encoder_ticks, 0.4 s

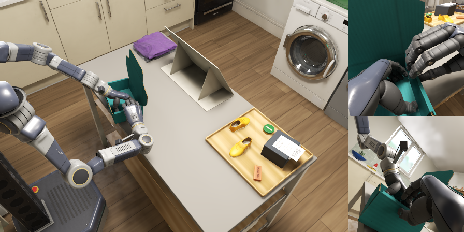R joints 54 35 -67 56 131 -79 -107, 500 -117 83, 20 81 -55, 13 53 84, 19, tips 16 29 124, 21 63 125, 4 63 125, -12 65 122, -27 64 109. L joints 22 52 -95 80 29 -36 76, 510 -92 29, -8 -52 -85, -98 17 -1, 62, tips 15 -8 124, 21 -85 125, 4 -85 126, -12 -86 122, -27 -88 109. Torso joints 602. Base. Camera 142 -994 1111, 38 53 -76, 81 -59 0
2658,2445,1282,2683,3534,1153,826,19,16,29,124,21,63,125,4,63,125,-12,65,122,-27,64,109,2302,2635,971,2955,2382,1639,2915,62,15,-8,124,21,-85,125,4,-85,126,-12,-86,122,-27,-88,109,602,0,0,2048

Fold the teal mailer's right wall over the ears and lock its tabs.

2672,2429,1285,2696,3531,1162,822,14,15,29,124,21,58,126,4,56,126,-12,56,122,-27,58,109,2308,2626,970,2954,2381,1645,2916,61,16,-8,125,22,-84,126,4,-84,125,-14,-84,122,-27,-88,109,601,0,0,2048
